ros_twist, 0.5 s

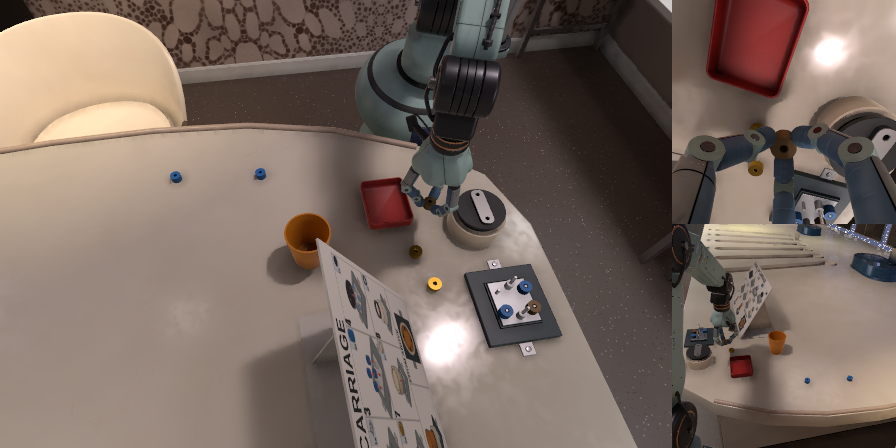R 399 -198 102, 1 0 -100, 32 95 1, 16, tips 0 -16 146, 14 8 147, -15 8 146. Base. Camera 778 -492 723, -51 16 -84, 29 96 1

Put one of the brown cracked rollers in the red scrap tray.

twist: {linear: {x: -0.172, y: -0.072, z: -0.052}, angular: {x: 0.00, y: 0.01, z: -0.57}}
gripper: {position: 0.001}
thumb: {thumb_x: 0.000, thumb_y: 0.000, thumb_z: -0.001}
index: {index_x: 0.000, index_y: 0.000, index_z: 0.000}
middle: {middle_x: 0.000, middle_y: 0.000, middle_z: -0.001}
cmd_vel: {linear: {x: 0.000, y: 0.000}, angular: {z: 0.000}}
